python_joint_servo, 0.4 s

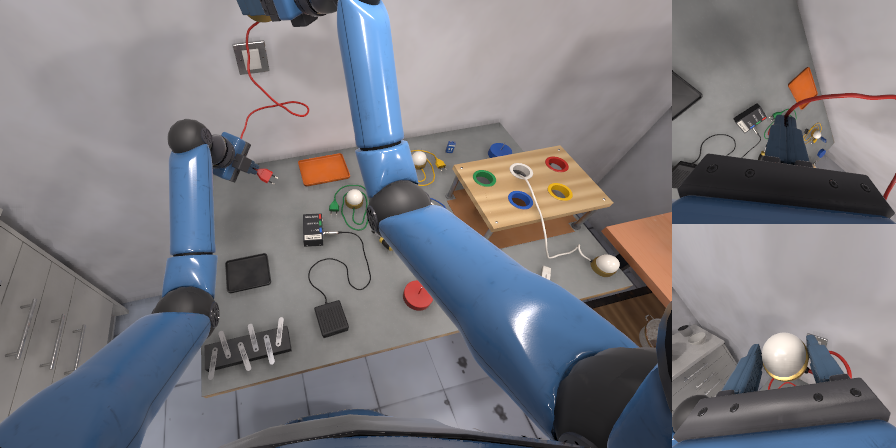R joints -11 58 86 29 -76 158, 773 30 1487, 72 63 -30, 67 -74 8, 61. L joints -2 35 82 18 -88 -121, 720 119 1132, 46 -33 -83, 66 -50 56, 4. Torso joints 818. Base. Head -8 55. Camera 103 -10 1733, 57 -8 -82, -14 -99 0
right.servo_j([-0.198, 1.008, 1.509, 0.509, -1.329, 2.758])
right.gripper.move(0.061)
left.servo_j([-0.043, 0.612, 1.432, 0.316, -1.528, -2.104])
left.gripper.move(0.004)
torso.move(0.818)
base.move(0.000, 0.000, 0.000)
head.move(-0.139, 0.959)

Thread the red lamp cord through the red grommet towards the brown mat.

right.servo_j([-0.167, 1.163, 1.510, 0.581, -1.337, 2.793])
right.gripper.move(0.052)
left.servo_j([-0.108, 0.457, 1.592, 0.148, -1.329, -2.380])
left.gripper.move(0.000)
head.move(-0.139, 0.958)
